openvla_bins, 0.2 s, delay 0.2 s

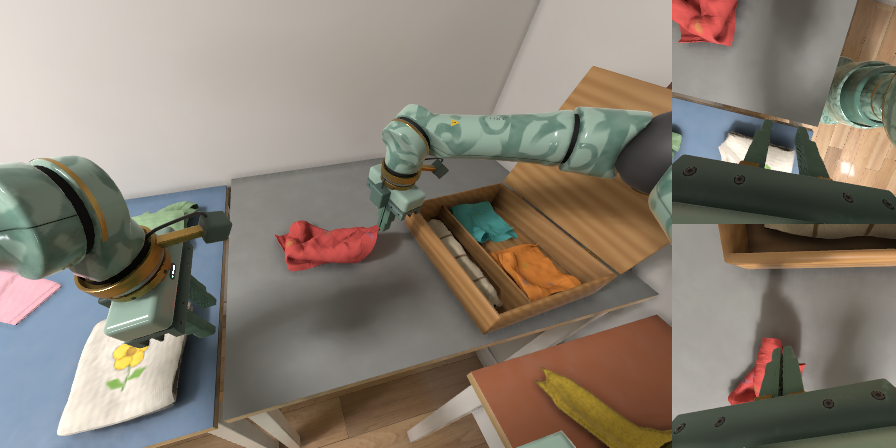R 104 -1 576, -7 66 75, 51 67 -54, 2. L -175 121 355, 15 61 78, 26 73 -63, 30. Base. Head -14 46. Camera 503, 0 -70 -72

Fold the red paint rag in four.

130 123 140 130 122 124 1 128 128 128 128 128 128 70 128 128 128 128 128
